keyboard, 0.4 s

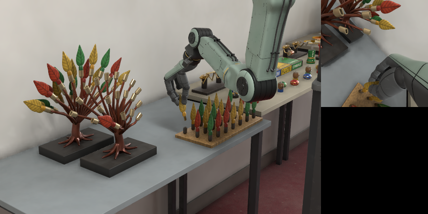R 71 625 1879, 19 98 2, -79 14 59, 1, tips 19 45 148, 30 65 149, 8 64 149, -13 48 73. Camera 780, 0 33 94, 100 1 0

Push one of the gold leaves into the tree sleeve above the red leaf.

> a44 r51 s55 i3 q1 l14 x1 thumb 0 1 0 index 0 -1 0 middle 0 -2 0 ring 0 1 -3
